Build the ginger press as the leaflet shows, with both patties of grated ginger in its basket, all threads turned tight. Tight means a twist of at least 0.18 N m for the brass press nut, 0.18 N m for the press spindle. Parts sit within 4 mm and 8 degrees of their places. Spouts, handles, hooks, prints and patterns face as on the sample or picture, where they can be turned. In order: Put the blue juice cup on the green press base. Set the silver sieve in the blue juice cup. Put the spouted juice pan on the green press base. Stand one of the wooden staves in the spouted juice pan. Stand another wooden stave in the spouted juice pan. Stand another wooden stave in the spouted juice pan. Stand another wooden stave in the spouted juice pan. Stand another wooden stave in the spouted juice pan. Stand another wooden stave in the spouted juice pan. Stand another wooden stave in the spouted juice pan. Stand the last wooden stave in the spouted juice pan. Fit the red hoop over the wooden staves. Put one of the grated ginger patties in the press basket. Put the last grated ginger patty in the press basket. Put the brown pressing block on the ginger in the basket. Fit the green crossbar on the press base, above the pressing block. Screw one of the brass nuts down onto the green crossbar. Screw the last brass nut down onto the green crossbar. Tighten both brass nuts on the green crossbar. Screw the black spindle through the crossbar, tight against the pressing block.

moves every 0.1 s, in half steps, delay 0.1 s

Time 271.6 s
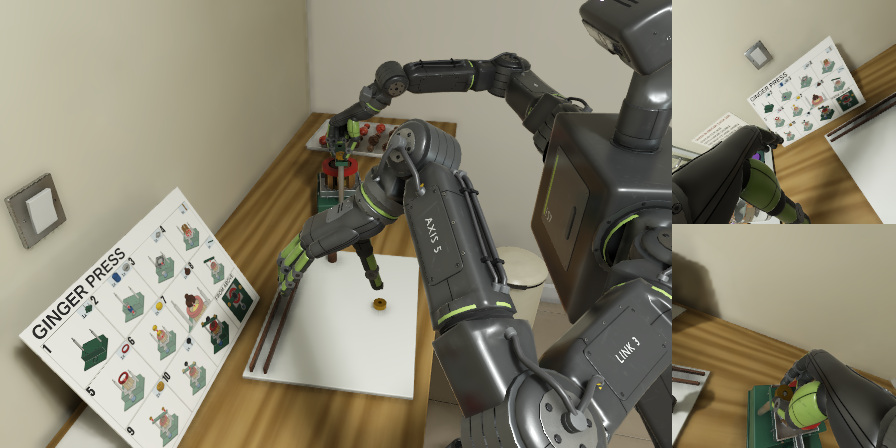C532 R503632541491598484412499548006t518536623i515569625m507544565r490541558l479541553e605588556 L501606383499600500600501491096t515512623i521394624m504394625r487393622l472396602e544592314

R506494504497532504500m500501498r500501499l500501498
R506494504496538504500
R505494502496540504500
R505494502496542504500r499501499e485484497
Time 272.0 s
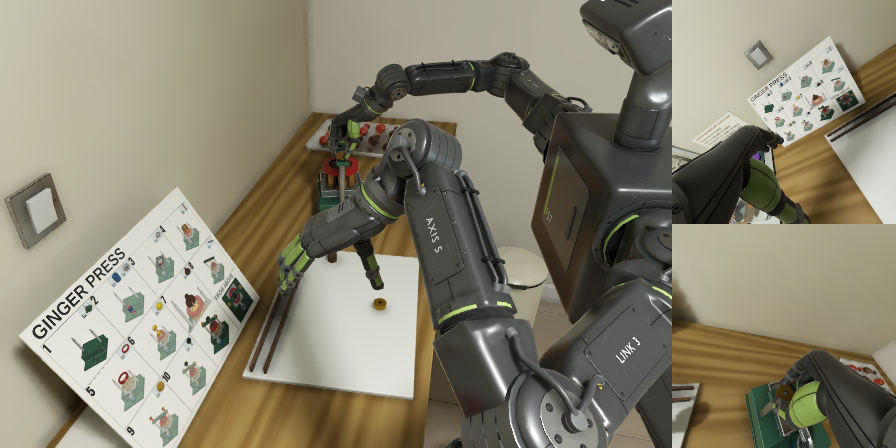C532 R503632541484597484427499568006t515536623i516569625m506545563r490542557l478542551e603588556 L501606383499600500600501491096t515512623i521394624m504394625r487393622l472396602e544592314

R505494502496542504500
R509496504497542504500t502535481i507461480r499501499
R506498499497540504500t503527484i506473486
R503500496498538505500t497488505i498511504m500500502r500500502l500499502
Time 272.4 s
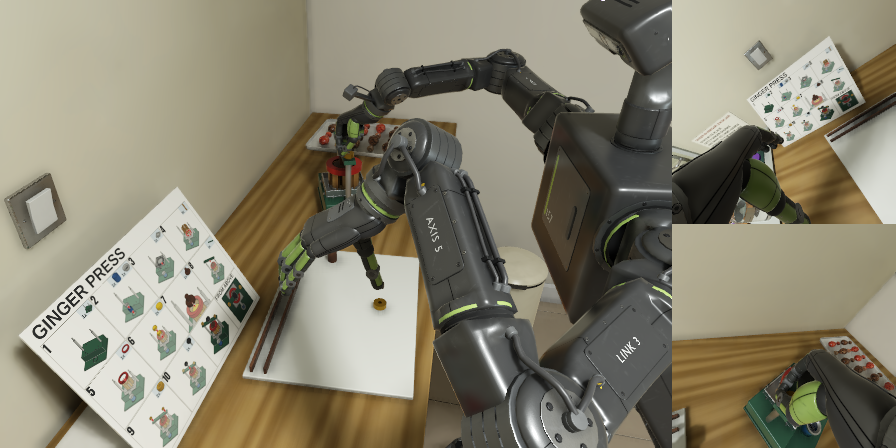C532 R504631542476596487451500587000t518549619i517554621m507545563r490542556l478542551e599585556 L502606383499600500600501491096t515512623i521394624m504394625r487393622l472396602e544592315

R503500496498538505500t497491506i499507504m500499511r501498510l501497509
R503498496498536505500t496492505i499504503
R503498496498530505500t498500502
R504498498499522503500i500495500
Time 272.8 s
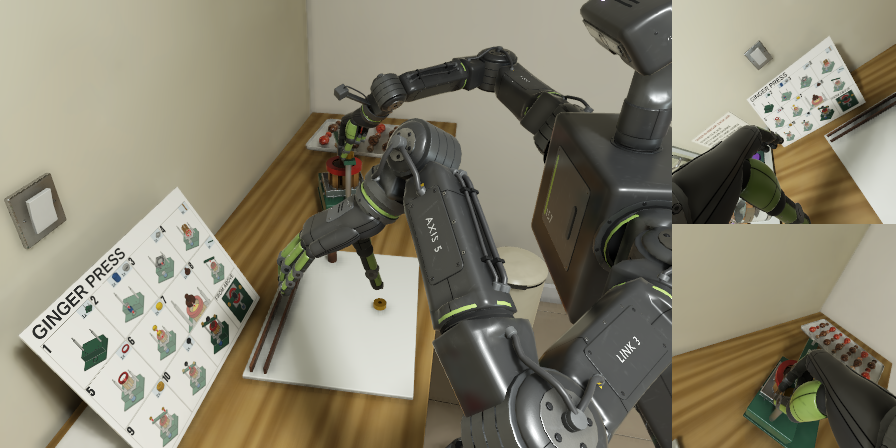C532 R503631542469595493476500597000t515541624i516561626m507544573r491540565l479539559e594584554 L501606383499600500600501491096t515512623i521394624m504394625r487393622l472396602e544592315

Ri501494500
Ri501493500
R503498496500500500500i501493500
Rt500502499i501491498
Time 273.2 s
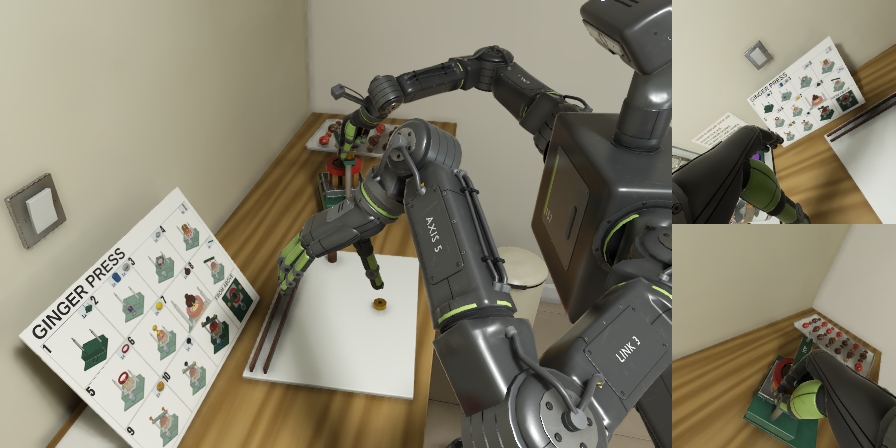C532 R503631542468595494480500598000t515543625i516557627m507544574r491540566l479539560e593583554 L501606383499600500600501491096t515512623i521394624m504394625r487393622l472396602e544592315

Rt502520492i504478491m500500499r500500499l500501499
R504496498t505535481i507465479m500500497r500500497l500500497
R502498499t505532483i507469482r500500498l501500498
Rt503512493i503487492m500500499l501500500
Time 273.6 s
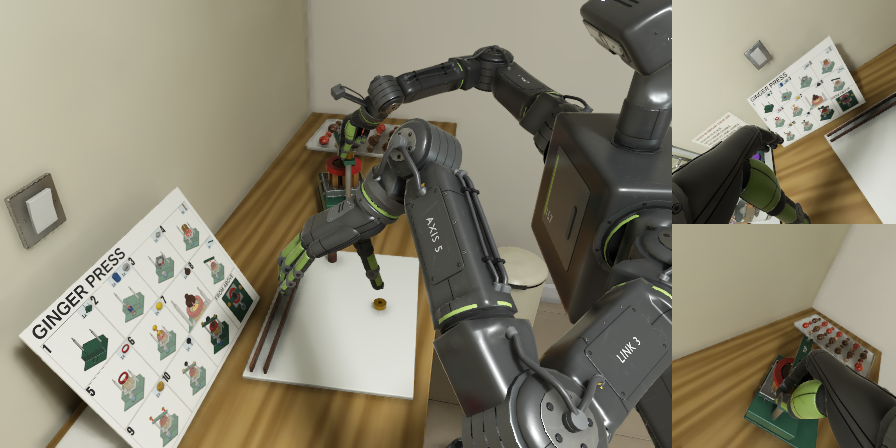C532 R503631541468595494480500598000t514544624i517552625m507544571r491540564l479539557e593583554 L501606383499600500600501491096t515512623i521394624m504394625r487393622l472396602e544592315

Rt502487500i499512500m500500502r499500502l500500502
Rt501475501i498522500m500500503
hold
Rt500484501i498517501r500500501
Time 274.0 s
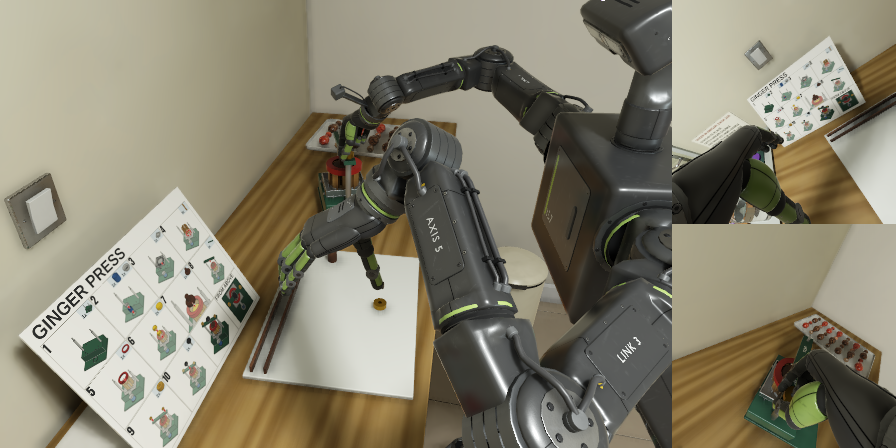C532 R503632541468595494480500598017t515525625i515569625m507544574r490540565l479539559e593583554 L501606383499600500600501491096t515512623i521394624m504394625r487393622l472396602e544592315

Ri499505500
Ri500501500
hold
hold
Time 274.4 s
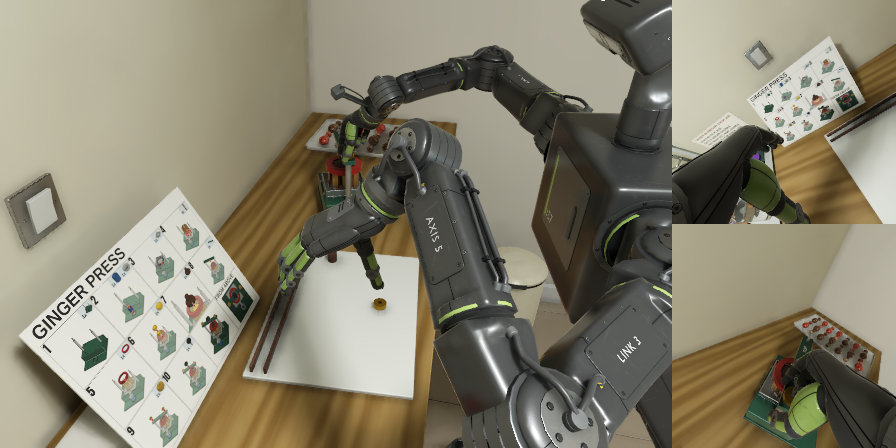C532 R503632541468595494480500598025t515519625i515575625m507544574r490540566l479539559e593583554 L501606383499600500600501491096t515512623i521394624m504394625r487393622l472396602e544592315

Ri500499500
hold
hold
hold
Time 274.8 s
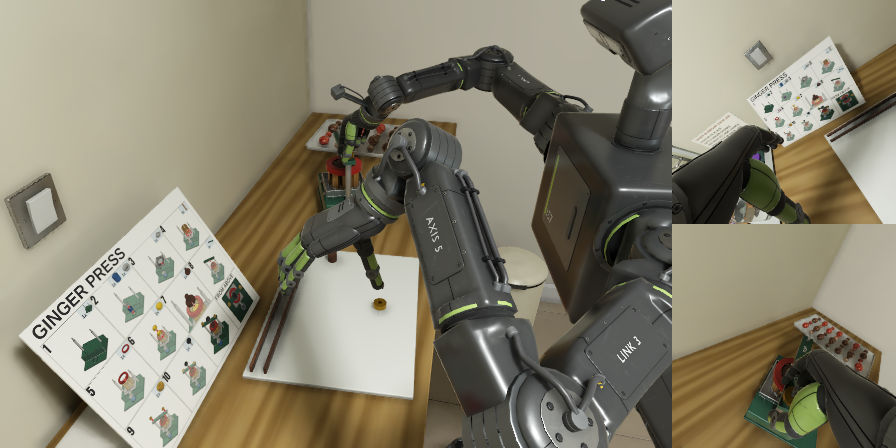C532 R503632541468595494480500598025t515519625i515574625m507544574r490540566l479539559e593583554 L501606383499600500600501491096t515512623i521394624m504394625r487393622l472396602e544592315

hold
hold
hold
hold
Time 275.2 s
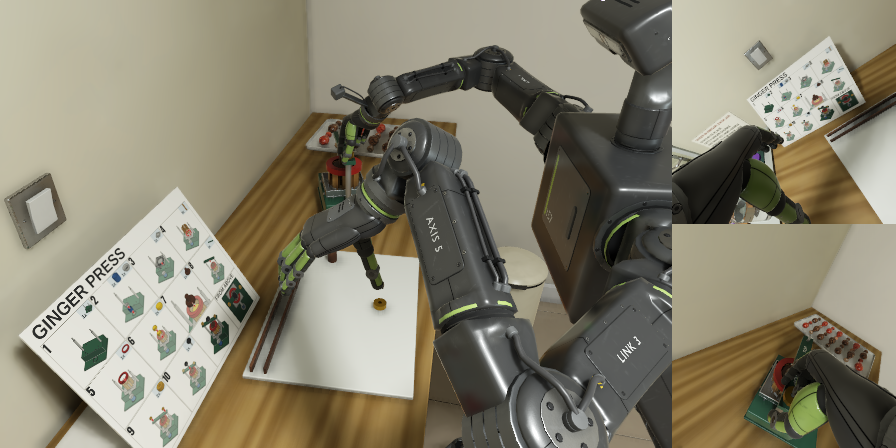C532 R503632541468595494480500598025t515519625i515574625m507544574r490540566l479539559e593583554 L501606383499600500600501491096t515512623i521394624m504394625r487393622l472396602e544592315

hold
hold
R501498497
R499498498
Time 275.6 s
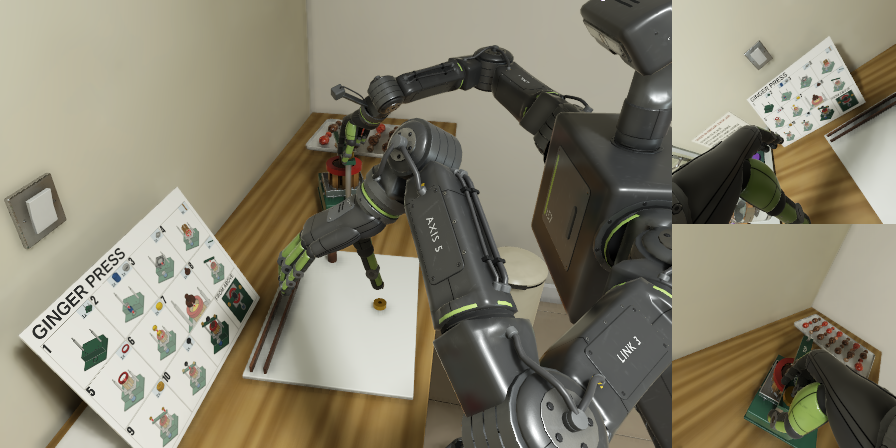C532 R503632541468595494480500598025t515519625i515574625m507544574r490540566l479539559e593583554 L501606383499600500600501491096t515512623i521394624m504394625r487393622l472396602e544592315

hold
hold
hold
R507498501500496500500
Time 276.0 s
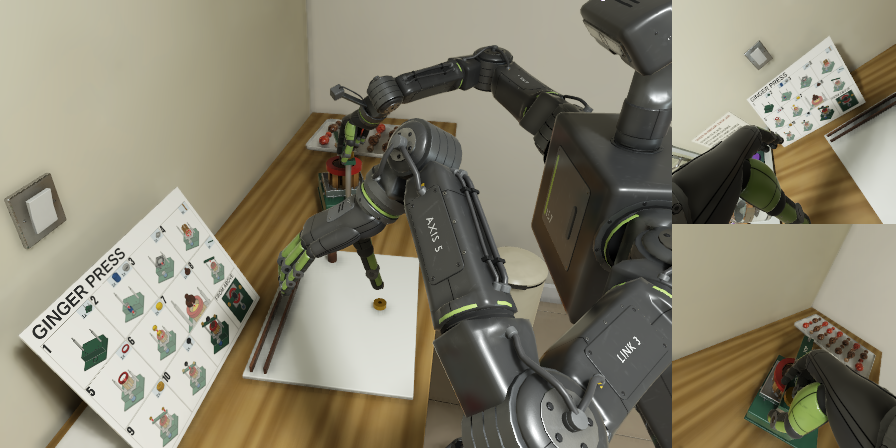C532 R503632541468595494480500598025t515519625i515574625m507544574r490540566l479539559e592583554 L501606383499600500600501491096t515512623i521394624m504394625r487393622l472396602e544592315

R513498504501494497500
R521498510500490496500
R522498511500488496500
R515498508502488495500
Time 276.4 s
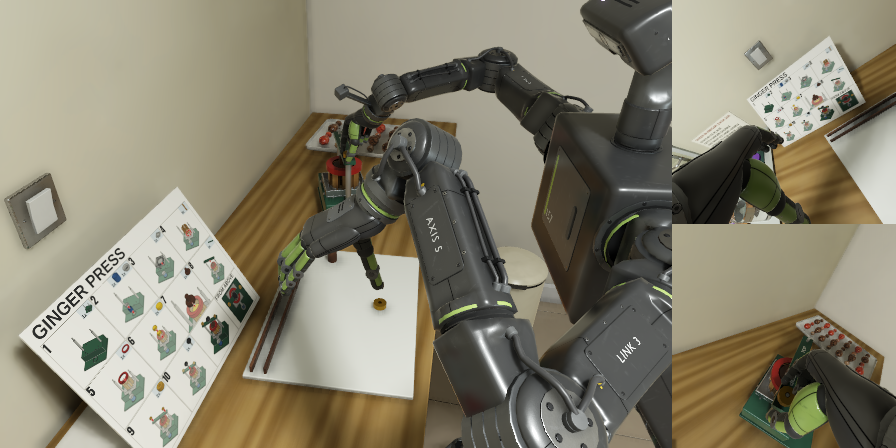C532 R506632543471595492473500596025t515519625i515574625m507544574r490540566l479539559e597585555 L501606383499600500600501491096t515512623i521394624m504394625r487393622l472396602e544592315

R505498502502490495500
R502498499
R501496497500498500500
hold
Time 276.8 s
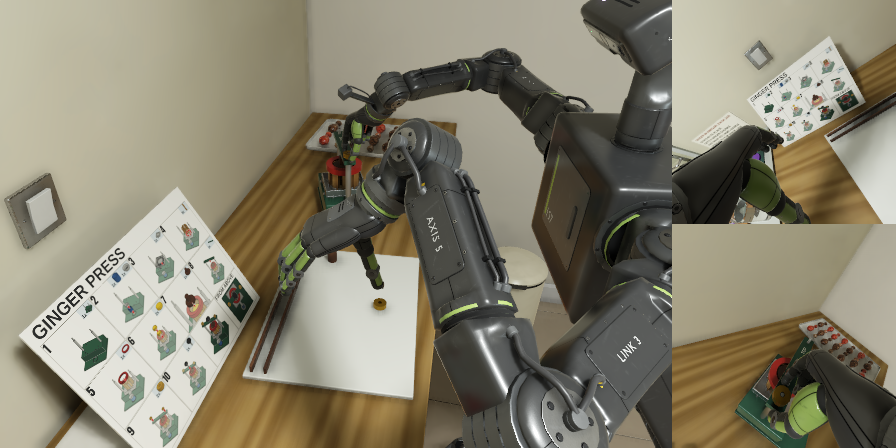C532 R507632544474596491469500595025t515519625i515574625m507544574r490540566l479539559e598585555 L501606383499600500600501491096t515512623i521394624m504394625r487393622l472396602e544592315

hold
Rt500506500i500495500
R504498498
Ri500495500
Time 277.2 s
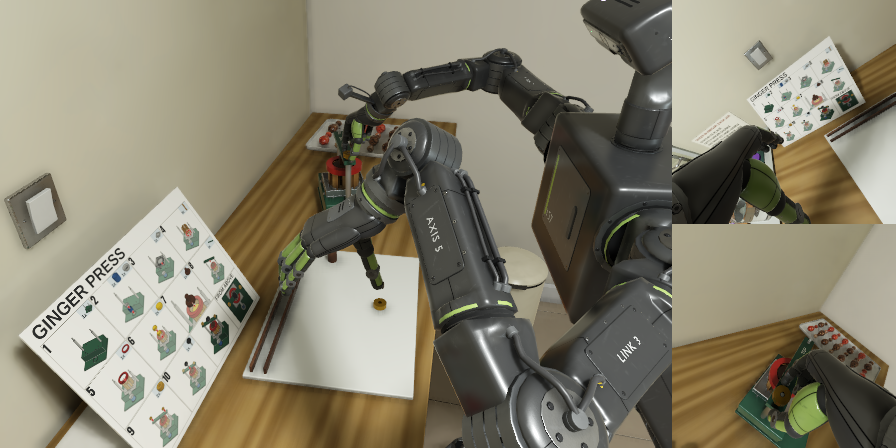C532 R507632544474596491469500595019t515523625i515571625m507544574r490540566l479539559e598585555 L501606383499600500600501491096t515512623i521394624m504394625r487393622l472396602e544592315

Rt500505500i500495500
Rt500505500i500495500
Rt500505500i500499500
Rt500505500i500501500
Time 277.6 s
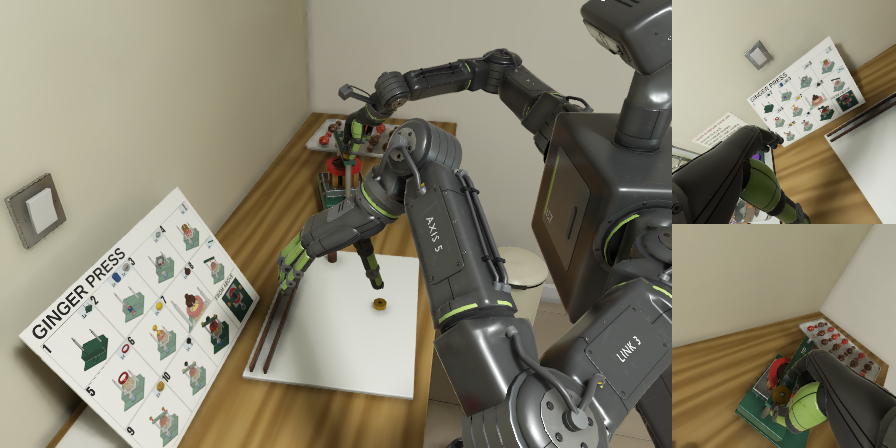C532 R507632544474596491469500595013t515528625i515568626m507544574r490540566l479539559e598586555 L501606383499600500600501491096t515512623i521394624m504394625r487393622l472396602e544592315

Rt500508498i501490498
Rt502523492i504473491m500500498r500500498l500501498
Rt504537482i507460481m500500497r500500497l501500497
Rt505540479i509457477m500500497
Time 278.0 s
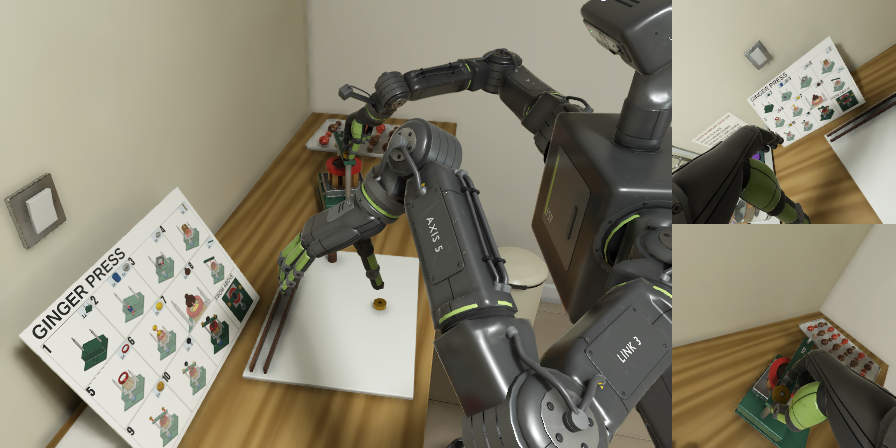C532 R507632544474596491469500595010t516530624i515566625m507544572r490540564l479539558e598586555 L501606383499600500600501491096t515512623i521394624m504394625r487393622l472396602e544592315

Rt505541478i509457477m500500497r500500497l501501497
Rm500500497r500500497l501501498
Rt505540479m500500497l500500498
R504496498m500500497r500500497l500500498
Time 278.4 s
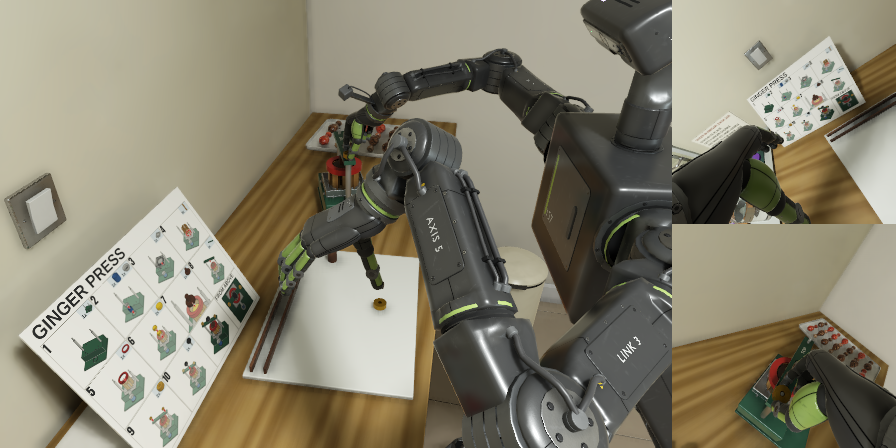C532 R507632544474596491469500595009t516531624i515567625m507544569r490540561l479540555e598586555 L501606383499600500600501491096t515512623i521394624m504394625r487393622l472396602e544592315

hold
R504496498500502500500m500500497r500501497l500501498
R505496497499510503500
R504498496497520508500t504540479m500500497r500501498l500501498
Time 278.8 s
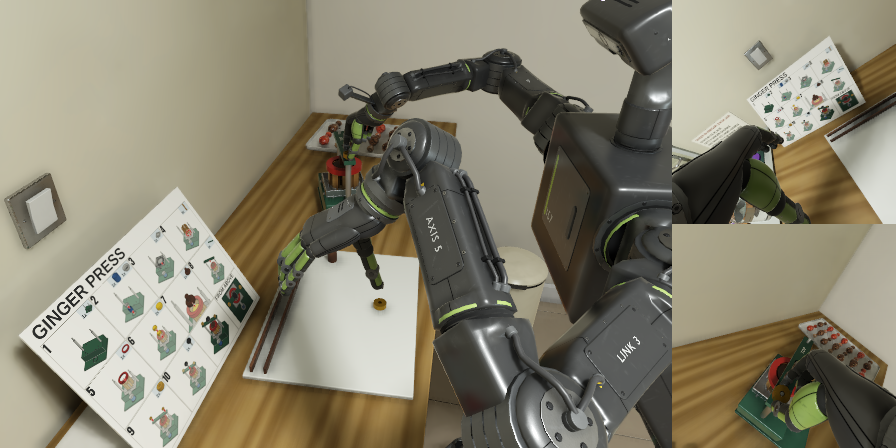C532 R507632544473596492472500596009t516532624i515567625m507544565r490541558l478540553e598585555 L501606383499600500600501491096t515512623i521394624m504394625r487393622l472396602e544592315

R504498496497530513500
R506498495497536513500
R507498496499534512500i509456476m500501499r500501499l500501499
R507498496500526509500
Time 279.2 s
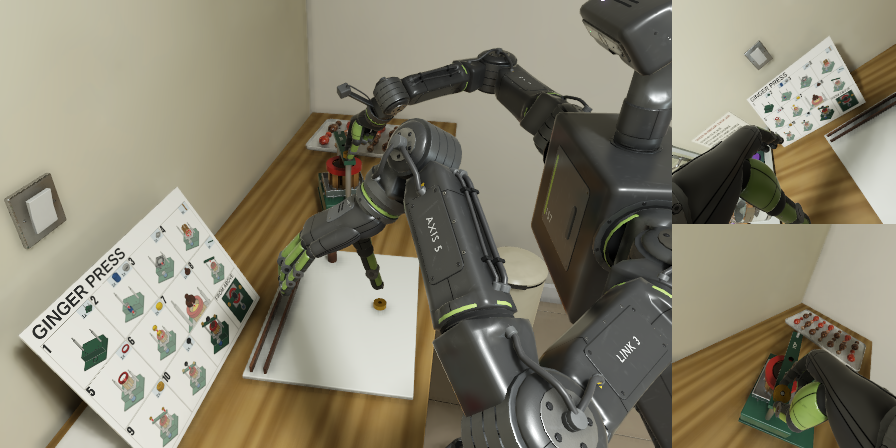C532 R507632543463593498495500600009t512532624i516567626m507544563r490541557l478541551e595585555 L501606383499600500600501491096t515512623i521394624m504394625r487393622l472396602e544592315

R505498497500514504500
Rt510539480r499501499
hold
hold
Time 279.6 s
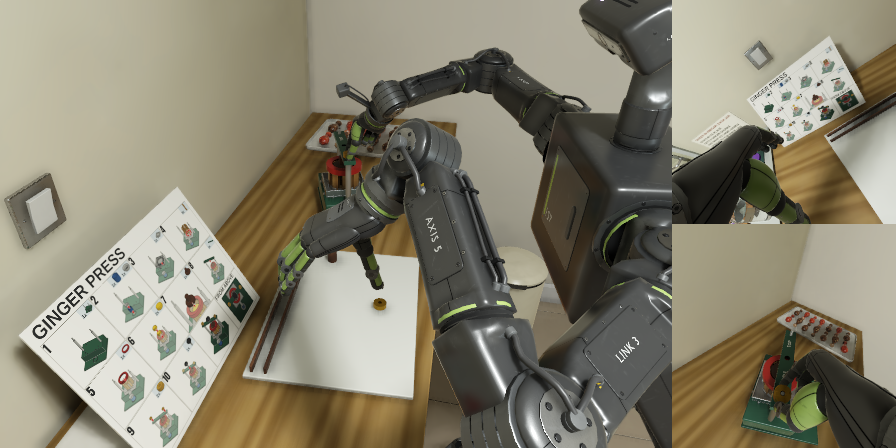C532 R507632543460592500501500600009t512532624i515567626m507545563r490543556l478542551e593585554 L501606383499600500600501491096t515512623i521394624m504394625r487393622l472396602e544592315

R505498497499510503500
R507498496501518506500
R507498496501522506500e481490494
R505498497501520506500e484488495
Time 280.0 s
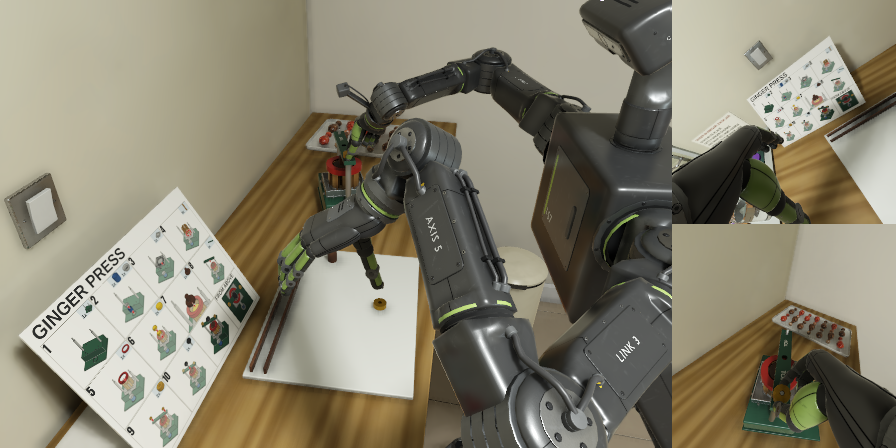C532 R507632543457590504511501599009t513532624i515567626m507545563r490543556l478542551e591584554 L501606383499600500600501491096t515512623i521394624m504394625r487393622l472396602e544592315

R505498497500512504500
Rt511539479
hold
hold
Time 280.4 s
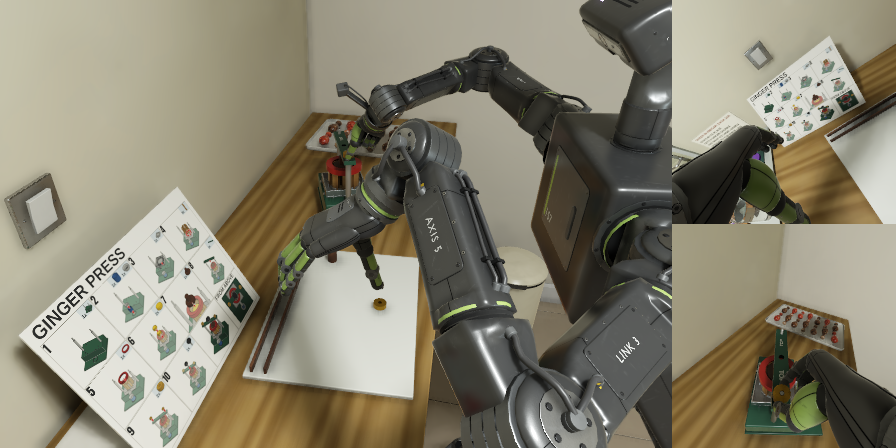C532 R507632543455589507516501599009t514532624i516567625m507545563r490543556l478542551e590583553 L501606383499600500600501491096t515512623i521394624m504394625r487393622l472396602e544592315

R505496497501510502500
R504496496503518505500
R504498496502526508500
R504498496503530510500
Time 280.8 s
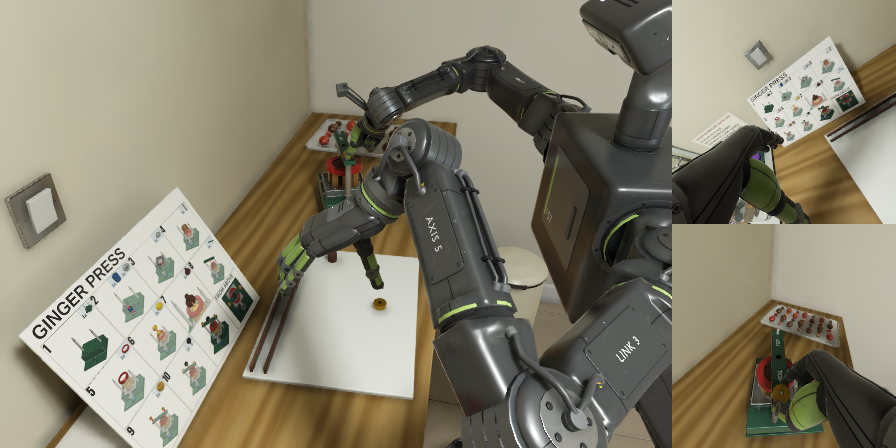C532 R507632543453587513527501596009t514532624i516567625m507545563r490543556l478542551e587583552 L501606383499600500600501491096t515512623i521394624m504394625r487393622l472396602e544592315

R504498496505526509500
R504498496504520507500
R505496497500512504500i509457477
R504496498
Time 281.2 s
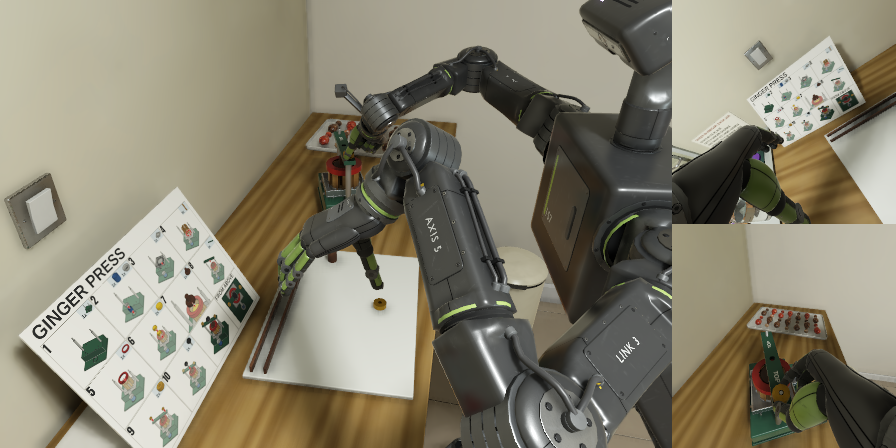C532 R507632543451584521541501591009t513532624i516568626m507545563r490543556l478542551e583583550 L501606383499600500600501491096t515512623i521394624m504394625r487393622l472396602e544592315

hold
R505496497500502500500
hold
Rt509531486i506466485
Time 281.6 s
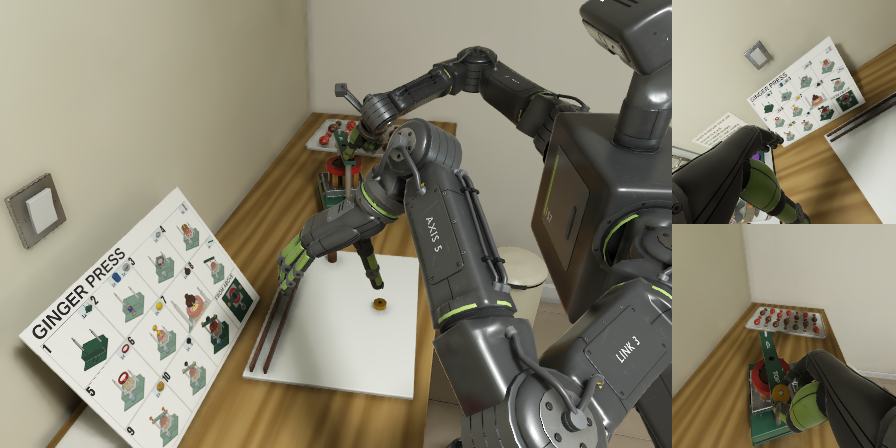C532 R507632543451584521541501591009t513532624i515567625m507545563r490543556l478542551e583583550 L501606383499600500600501491096t515512623i521394624m504394625r487393622l472396602e544592315

Rt503511497i501488497
Rt500499500i500501500
Rt500497500i499503500
Rt500496500i500505500
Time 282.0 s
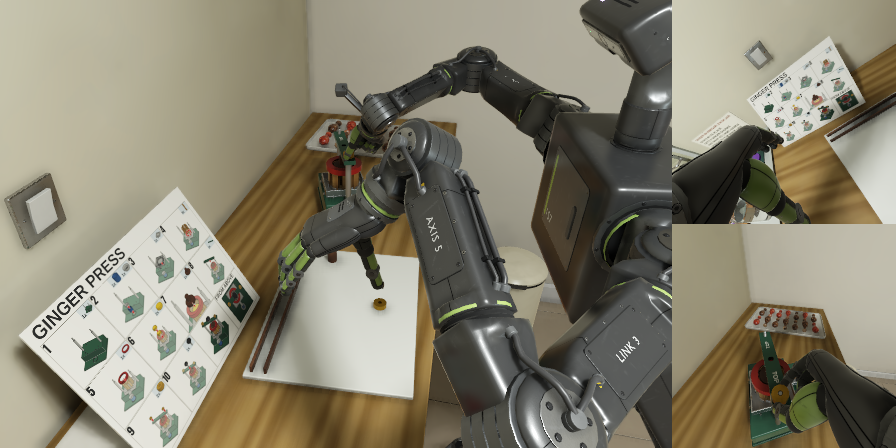C532 R508632543451584522542501591013t513529624i515570626m507545563r490543556l478542551e583583550 L501606383499600500600501491096t515512623i521394624m504394625r487393622l472396602e544592315

R501498497t501488500i500509500m500499505r500500503l501498504
Rt502489500m500498507r500499503l500499503
Rt502493500i500501499m499498508r500498507l501498506
Rm499500506r500499503
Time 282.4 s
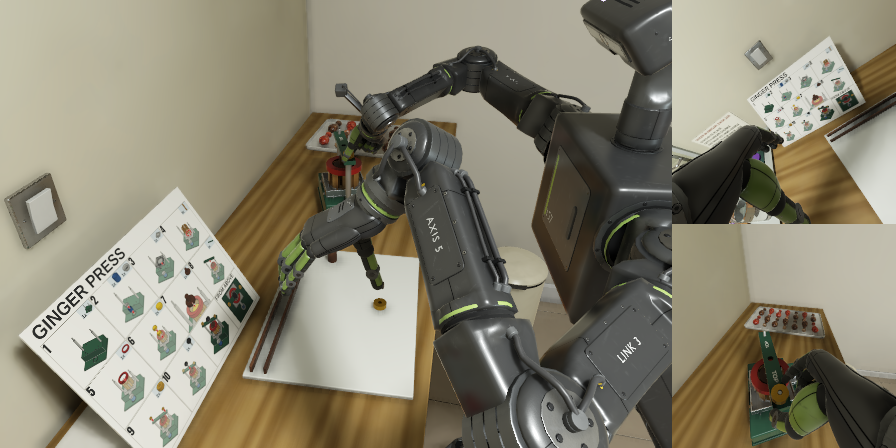C532 R508632543451584522542501591026t514519624i515577626m507543569r490541559l478540554e583582550 L501606383499600500600501491096t515512623i521394624m504394625r487393622l472396602e544592315

Ri500497500m500501504l500499502
Rm500501503r500500502l500500502
Rr500501503
Rr500500502
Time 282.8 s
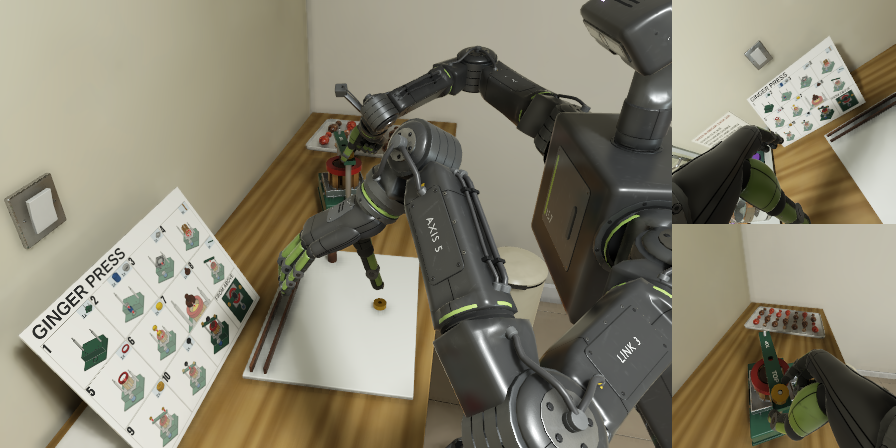C532 R508632543451584522542501591025t515519624i515575626m506544574r490541563l478540558e583582550 L501606383499600500600501491096t515512623i521394624m504394625r487393622l472396602e544592315

R502496499i500499500r500499503l501500502
R502486499t501505500i501494499m500500499r500499501l501500501
R502476499t500500501i500499500m500500501r500499502
R502470495502498499500t500500501l500500501
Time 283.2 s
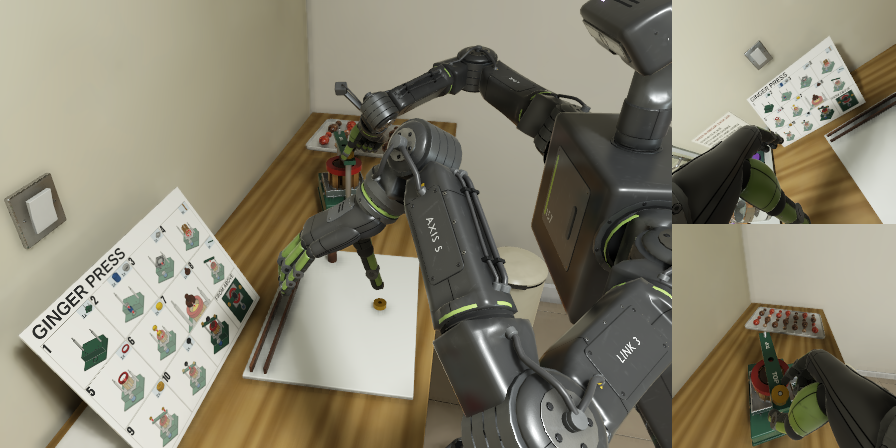C532 R507630543451584521542501591021t515521624i516571625m506544574r490540565l479540559e583582550 L501606383499600500600501491096t515512623i521394624m504394625r487393622l472396602e544592315

R503470487503494496500m500500501
R502478468506484490500
R505488448511474486500e480480488
R508500427515462481500
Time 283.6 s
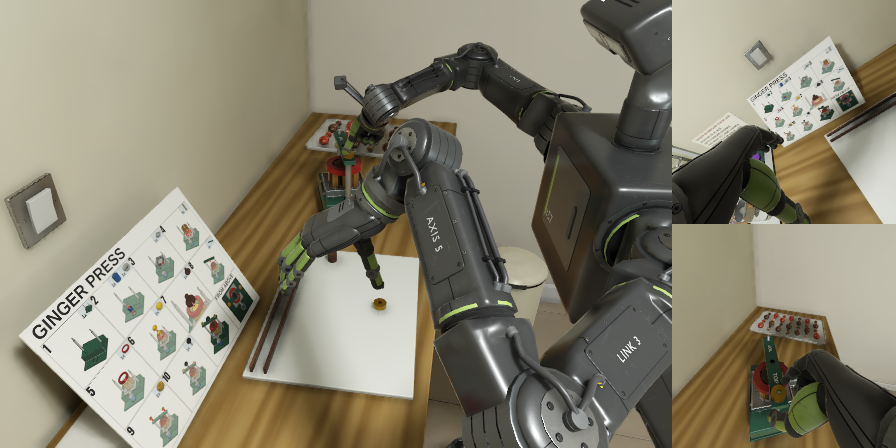C532 R508626537454587520531494595024t515520625i515574626m506543575r490540566l478539560e581579549 L501606383499600500600501491096t515512623i521394624m504394625r487393622l472396602e544592315

R510512410517452476500
R515524398518444473500
R517532393517438471500e458486474
R517538393515434472500e455488469
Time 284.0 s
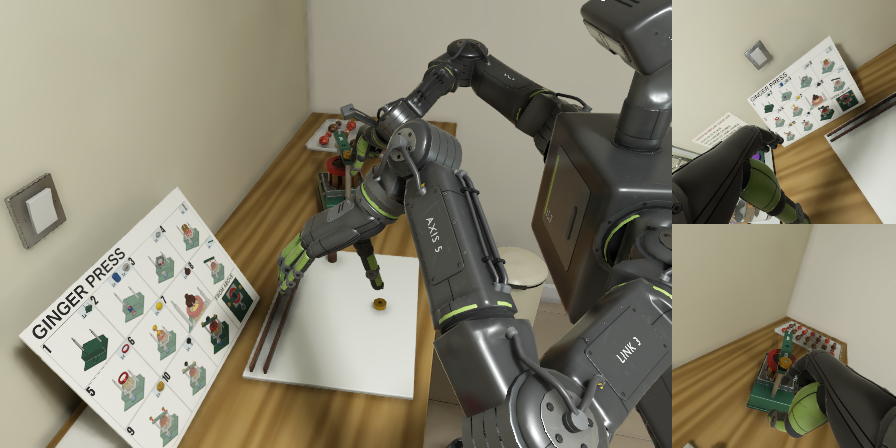C532 R511631515465592516487479597024t515520625i515574626m506544575r490540566l478539560e573576544 L501606383499600500600501491096t515512623i521394624m504394625r487393622l472396602e544592315

R518542394513434473500e455494469
R521550395511434474500e454498467
R520552398508434476500e456502466
R520556398506432477500e456508466
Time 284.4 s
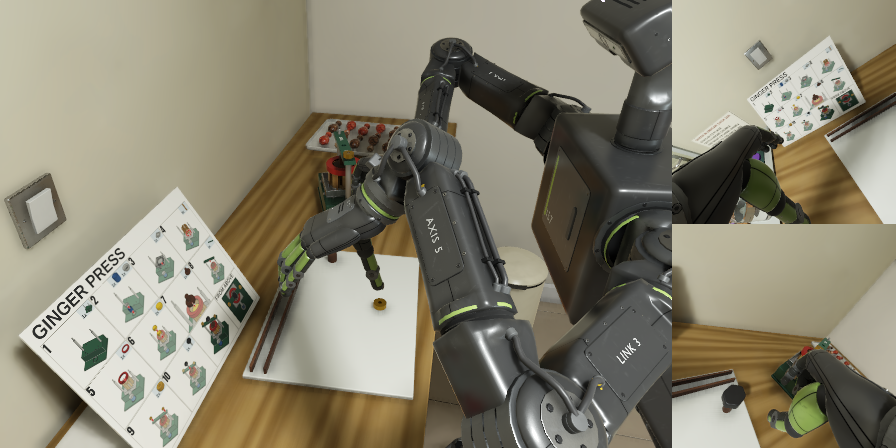C532 R515642492477597510438477575024t515520625i515574626m506544575r490540566l478539560e562576536 L501606383499600500600501491096t515512623i521394624m504394625r487393622l472396602e544592315

R520560398504430478500e457514464
R519564401503432480500e459518467
R517564402500432482500e462522465
R516562409498436483500e468526467
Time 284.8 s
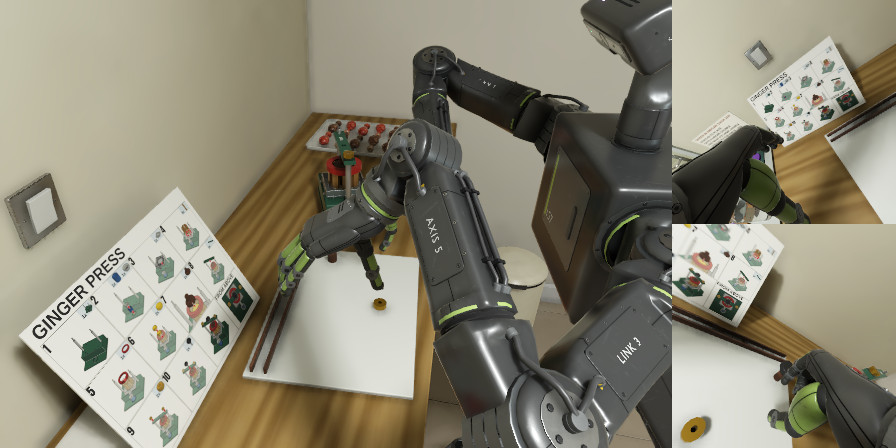C532 R520656469489599505406488533024t515520625i515574626m506544575r490540566l478539560e553579528 L501606383499600500600501491096t515512623i521394624m504394625r487393622l472396602e544592315

R515558419497442486500e473528473
R511550434496452488500e479524481
R508538449495464491500e485516488
R504524469496476496500e492510493
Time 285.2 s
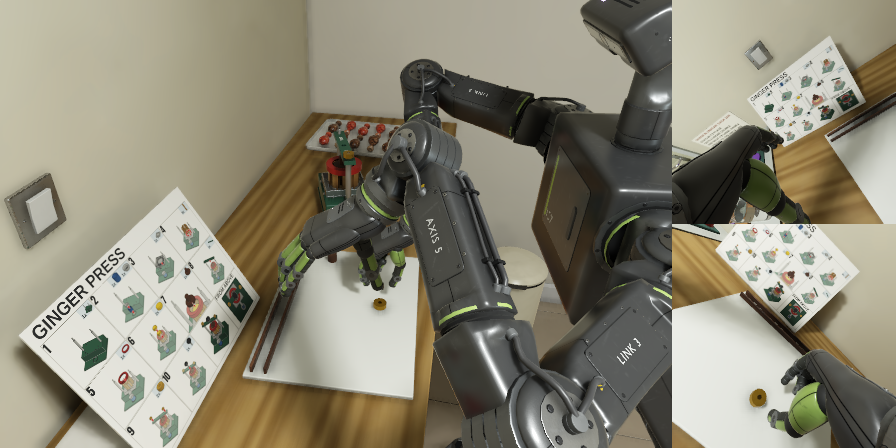C532 R523668454497600501400497496024t515520625i515574626m506544575r490540566l478539560e547584522 L501606383499600500600501491096t515512623i521394624m504394625r487393622l472396602e544592315

R504514482496486497500
R503506492497494499500
hold
R501498502
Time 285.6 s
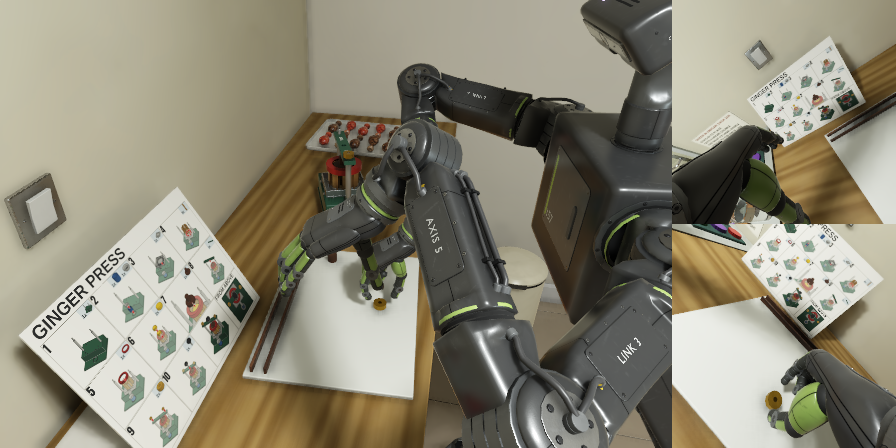C532 R523670451499600500401499489024t515520625i515574626m506544575r490540566l478539560e547585521 L501606383499600500600501491096t515512623i521394624m504394625r487393622l472396602e544592314

R501498502500500500500
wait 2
R501498502500496500500
R502500504500490500500
R502504504500482500500e514512520
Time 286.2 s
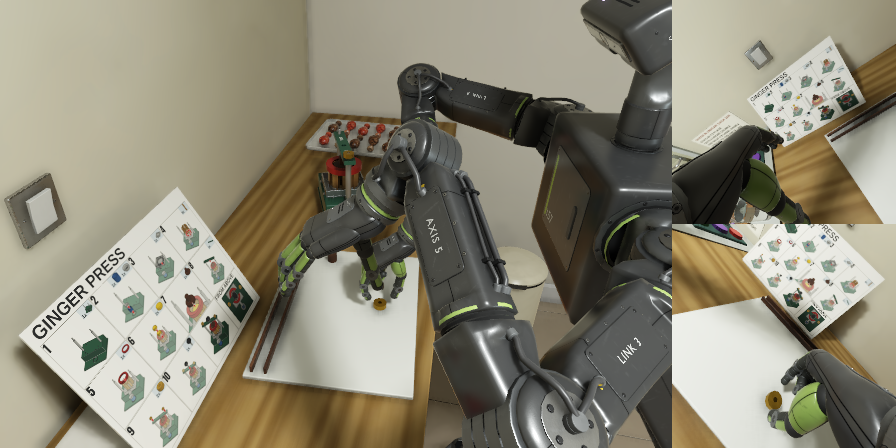C532 R523670451499600500401499487024t515520625i515574626m506544575r490540566l478539560e548585523 L501606383499600500600501491096t515512623i521394624m504394625r487393622l472396602e544592314

R504508503500476500500e519520529
R504508503498474501500e520516526
R502506504497476499500e520510526
R502514504499486498500e514522518
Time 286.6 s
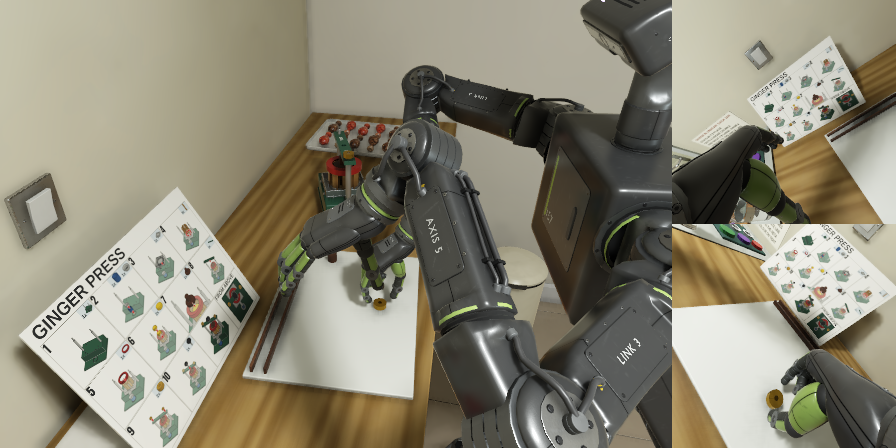C532 R523672452499600500405499470024t515520625i515574626m506544575r490540566l478539560e552588528 L501606383499600500600501491096t515512623i521394624m504394625r487393622l472396602e544592315

R503520501t500503500i500499500e505528509
R503518501t500509499i500493499m500500499r500500499l501500499e502524504
R500510500t500503500i500497500r501500500l501500500
Rt501509498i501492499m500500499r500500499l500500499
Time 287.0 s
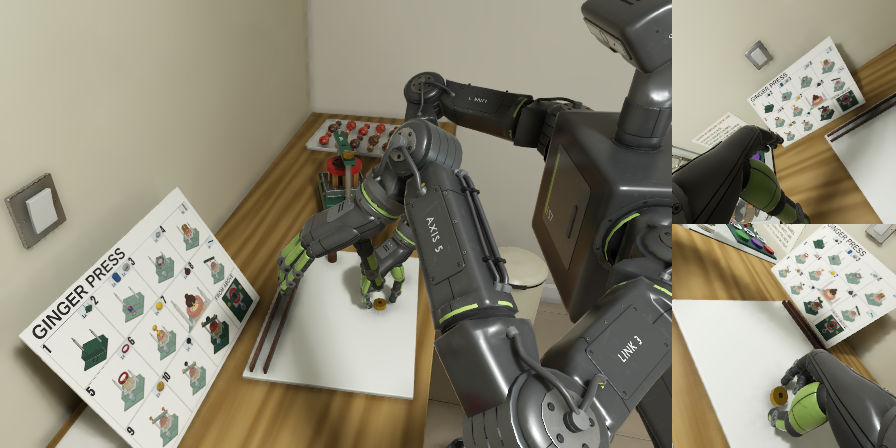C532 R523676452500600499406500466018t515524625i515570625m506543574r490540566l479539560e552593529 L501606383499600500600501491096t515512623i521394624m504394625r487393622l472396602e544592314

Rt500498500i500501500m500500501r500500501l500499500
R503498501t500504500i500496500m500500501
Rt500501500i500498500
Rt501511498i501489498m500500498r500501498l500501498
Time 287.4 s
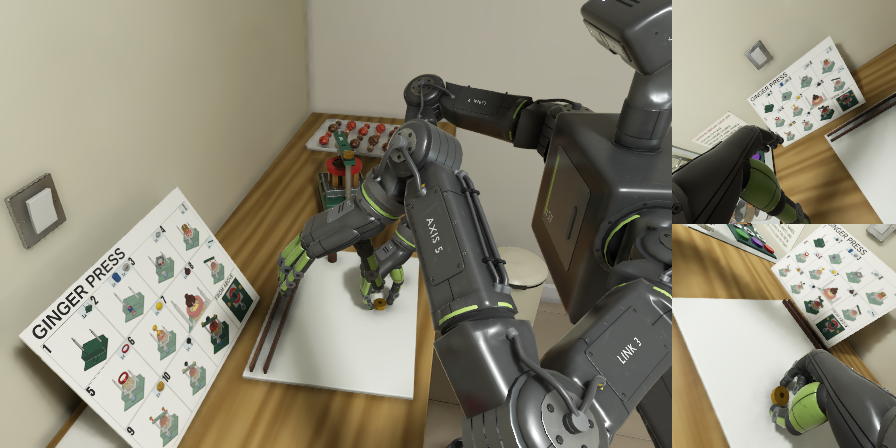C532 R523676452500600499406499466014t515527624i516568625m506543574r490540566l479539560e552593529 L501606383499600500600501491096t515512623i521394624m504394625r487393622l472396602e544592315

Rt501518494i502482494m500500497r500500497l501500497
Rt502520493i503480493m500500497l501501497
Rt502521493i503480493m500500497r500500497l501501497
Rt502520494m500500497r500500497
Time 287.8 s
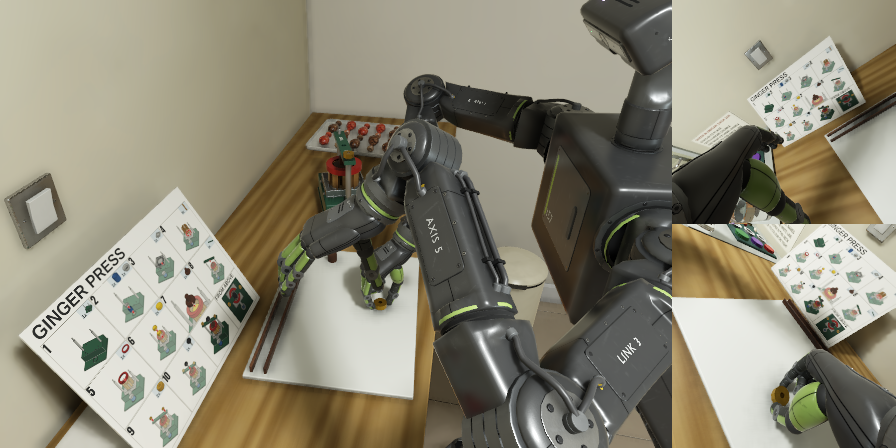C532 R523676452500600499406499466011t515529624i516565625m506543572r490540564l479539557e552593529 L501606383499600500600501491096t515512623i521394624m504394625r487393622l472396602e544592315

Rm500500497r500500497l500500498
Rm500500497r500500497l500500498
hold
Rm500500497r500501497l500501498
R501498502
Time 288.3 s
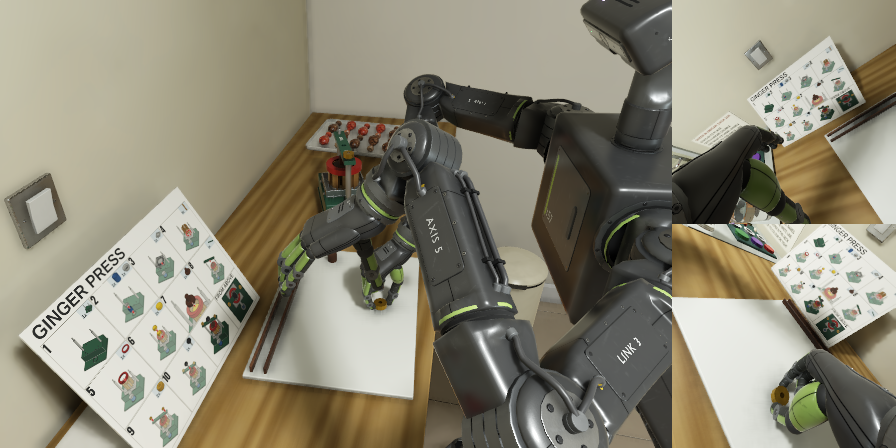C532 R523676452500600499406499466011t515529624i516565625m507544566r490541559l479540553e552593529 L501606383499600500600501491096t515512623i521394624m504394625r487393622l472396602e544592315

Rm500500497r500501498l500501498
hold
Rm500501498r500501498l500501499
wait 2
R503488501m500501499r499502499
R502476504
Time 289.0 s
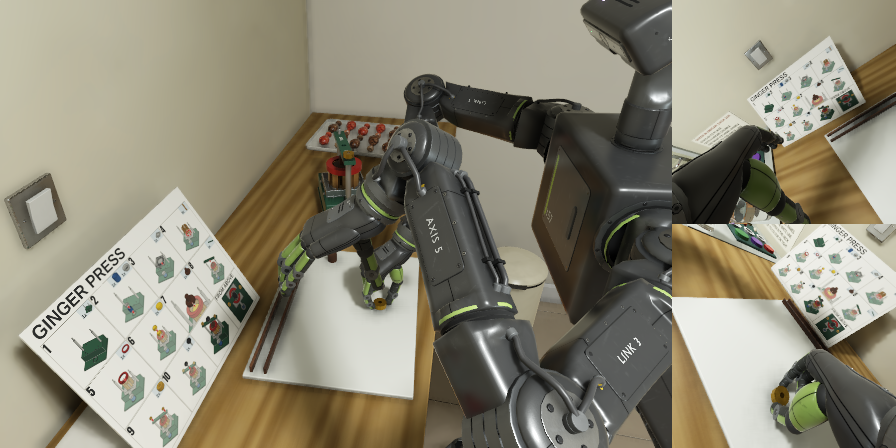C532 R523676452500600499406500466011t515529624i516565625m507544563r490542556l478542551e553593530 L501606383499600500600501491096t515512623i521394624m504394625r487393622l472396602e544592315

R499458516
R497444533
R494434559500502500500
R492428581500504500500e587462566
